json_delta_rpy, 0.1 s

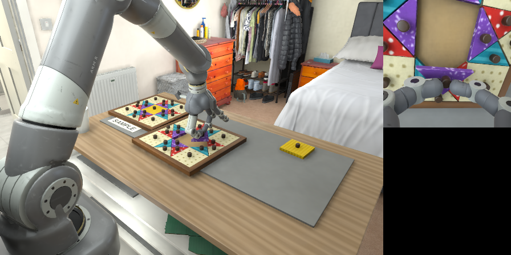R 647 95 73, 16 0 -99, 99 5 16, 8, tips 0 -18 158, 30 115 165, 0 14 161, -30 116 165. Base. Camera -46 -461 533, 67 59 -44, 66 -75 -1

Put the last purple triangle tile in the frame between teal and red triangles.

{"arm": {"position": {"x": -0.1, "y": 1.1, "z": -0.3}, "grip": 0.00}}
